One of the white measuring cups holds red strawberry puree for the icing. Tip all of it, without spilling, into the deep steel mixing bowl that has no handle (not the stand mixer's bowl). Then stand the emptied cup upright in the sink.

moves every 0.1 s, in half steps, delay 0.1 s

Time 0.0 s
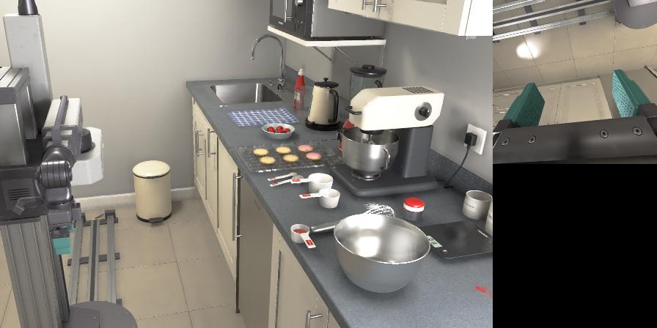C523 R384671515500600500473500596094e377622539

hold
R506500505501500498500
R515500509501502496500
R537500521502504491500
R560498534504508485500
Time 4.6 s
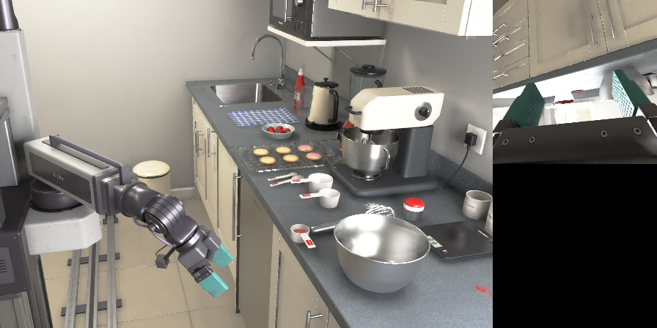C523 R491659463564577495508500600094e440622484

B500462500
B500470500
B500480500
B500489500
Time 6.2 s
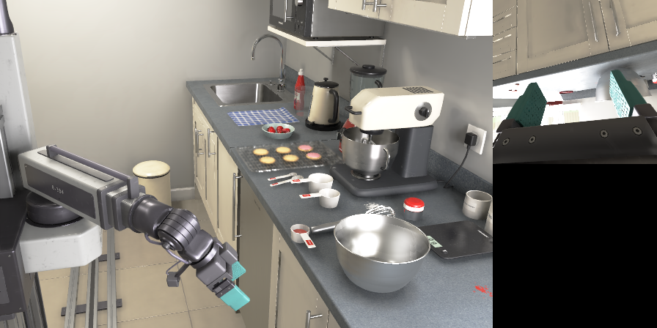C523 R500659457564577507488501599085e448622468

R536500578501460498497
R537498579500460500500
R536498581502460501496
R536498581502460501500
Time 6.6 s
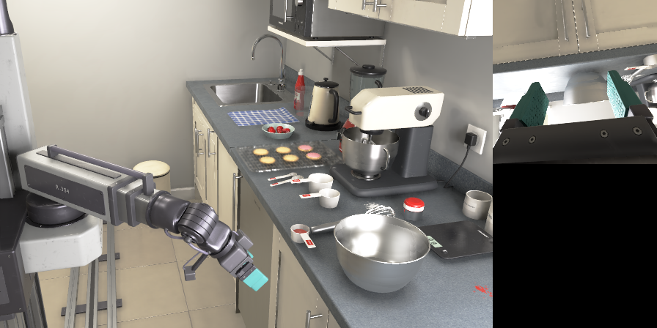C523 R507659470560577522465501594082e456622473

R536500581500460500497
R538502582499460502500
R536506578498460503497
R535510575495460506500
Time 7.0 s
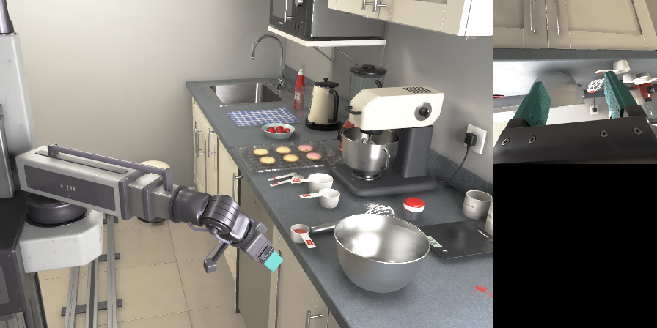C523 R514660488550578538439501579072e466622479

R533514571493462509496
R533516569489464511500
R534516567489464511497
R533516566487464510500
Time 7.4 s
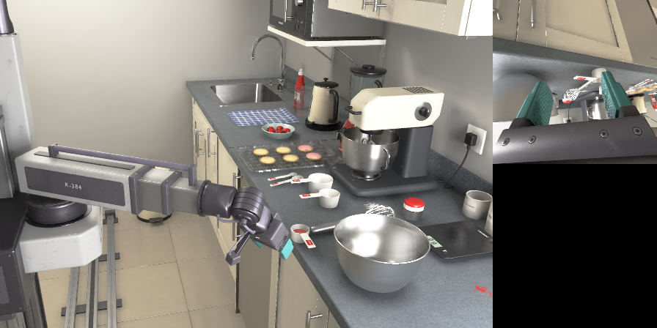C523 R521662502534583544421501561065e479622487

R534516564485464509497
R532514560487464507500
R533512559485464506497
R533512556485464506500
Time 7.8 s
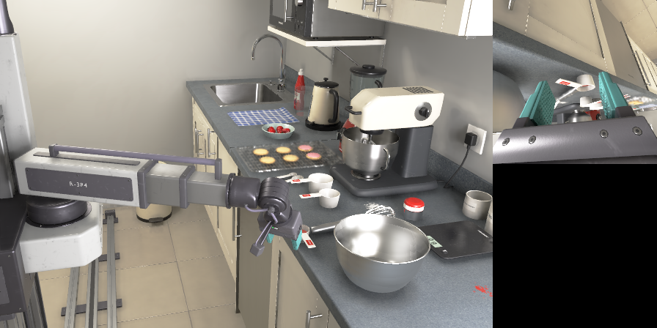C523 R528665515518589542408500540059e492622497

R532510553484464505496
R532510550485464503500
R532510547485464503497
R531510545483466502500
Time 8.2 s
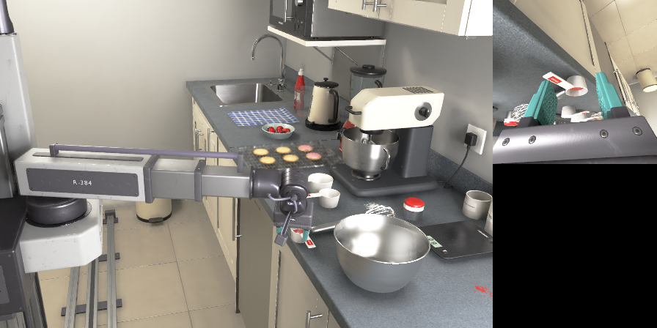C523 R534667525506593535401500516052e505622508

R532508540484464501500
R532508537483464499500
R531506532483464499500
R526506525486470499500
